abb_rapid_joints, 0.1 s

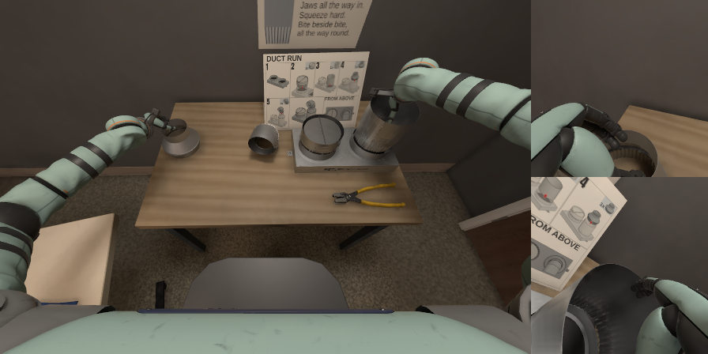R joints 72 63 -77 73 71 -71 88, 629 -409 224, -2 -10 -99, 87 -49 4, 81, tips 0 -22 93, 18 110 90, 4 111 91. L joints 36 55 -38 83 37 -46 116, 628 343 172, 48 -47 -74, -70 -71 1, 35, tips 13 -15 104, 18 -63 105, 4 -63 105. Torso joints 288. Base. Head 0 54. Camera 107 0 680, 51 0 -86, 0 -100 0
T_ROB_R: MoveAbsJ [71.7,62.6,-76.6,72.6,71.1,-70.6,88.0], vmax, fine, tool0;
T_ROB_R: g_MoveTo 80.6;
T_ROB_R: Set_thumb [-0.1,-22.4,93.4];
T_ROB_R: Set_index [18.0,110.4,89.9];
T_ROB_R: Set_middle [3.5,110.9,91.4];
T_ROB_L: MoveAbsJ [35.7,54.6,-37.6,82.8,37.4,-45.8,116.2], vmax, fine, tool0;
T_ROB_L: g_MoveTo 35.4;
T_ROB_L: Set_thumb [12.8,-15.4,104.3];
T_ROB_L: Set_index [17.7,-63.4,105.3];
T_ROB_L: Set_middle [3.5,-63.4,105.1];
Set_torso [287.6];
Set_base [0.0,0.0,0.0];
Set_head [0.0,54.5];

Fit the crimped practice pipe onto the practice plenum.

T_ROB_R: MoveAbsJ [71.3,62.2,-76.7,72.3,70.5,-70.2,88.2], vmax, fine, tool0;
T_ROB_R: Set_thumb [11.9,-50.1,61.5];
T_ROB_R: Set_index [17.0,119.4,81.9];
T_ROB_R: Set_middle [5.5,128.9,76.0];
T_ROB_L: g_MoveTo 36.0;
T_ROB_L: Set_thumb [12.6,-15.4,104.3];
T_ROB_L: Set_index [17.7,-63.6,105.7];
T_ROB_L: Set_middle [3.5,-64.3,105.3];
Set_base [-0.1,0.0,0.0];
